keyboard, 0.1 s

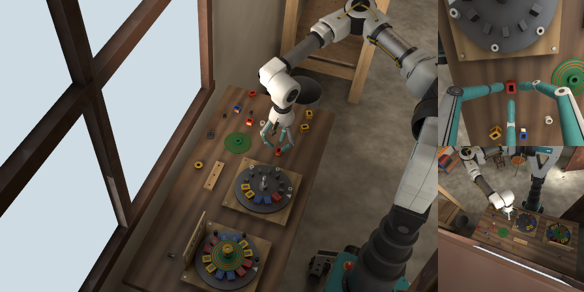R 206 1318 1095, 4 100 7, -56 -4 83, 32, tips 0 -23 199, 19 11 199, -19 11 199. Base. Camera 1386, 0 77 64, 100 0 0

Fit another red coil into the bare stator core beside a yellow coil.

> f4 x1
